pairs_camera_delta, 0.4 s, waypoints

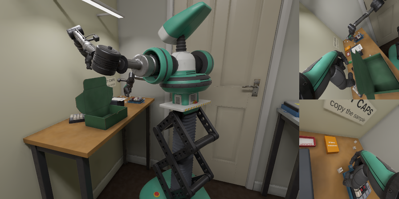R -210 -23 1399, 0 97 25, -44 -23 87, 16, tips 17 25 106, 17 69 108, 6 43 74, -10 40 66, -21 39 60. L -338 -175 914, -1 96 27, -20 26 -95, 16, tips 17 -25 107, 17 -69 108, 7 -43 74, -10 -40 66, -21 -39 60. Base. Camera 392, 0 -97 -26

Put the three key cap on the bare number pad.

R: position x=-1 y=+25 z=+5 rotation rx=+0.3 ry=+16.6 rz=+4.2 grip=+1 thumb thumb_x=+0 thumb_y=+0 thumb_z=+0 index index_x=+0 index_y=+0 index_z=+0 middle middle_x=+0 middle_y=+0 middle_z=+0 ring ring_x=+0 ring_y=+0 ring_z=+0 little little_x=+0 little_y=+0 little_z=+0 | L: position x=+0 y=-1 z=+0 grip=-1 thumb thumb_x=+0 thumb_y=+0 thumb_z=+0 index index_x=-1 index_y=+0 index_z=+0 middle middle_x=+0 middle_y=+0 middle_z=+0 ring ring_x=+0 ring_y=+1 ring_z=-1 little little_x=+0 little_y=+0 little_z=-1
